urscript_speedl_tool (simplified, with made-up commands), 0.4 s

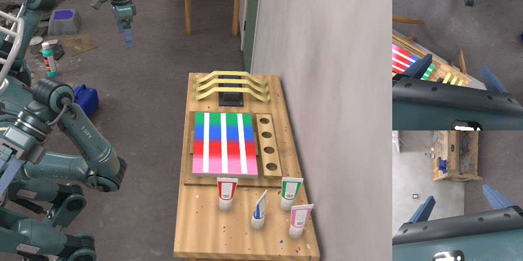R -375 567 502, -48 53 -70, -19 71 67, 110. L -236 634 1247, 0 100 0, -35 0 93, 110. Base. Camera 957, 1 64 77, 100 -1 0

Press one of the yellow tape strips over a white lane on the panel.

right: speedl(in_tool([0.041, 0.024, -0.247, 0.78, 1.13, -0.16]), a=5)
right: rq_move(0)
left: speedl(in_tool([0.000, 0.000, 0.000, 0.00, 0.00, 0.00]), a=5)
left: rq_move(0)
set_base([0.000, 0.000, 0.000])
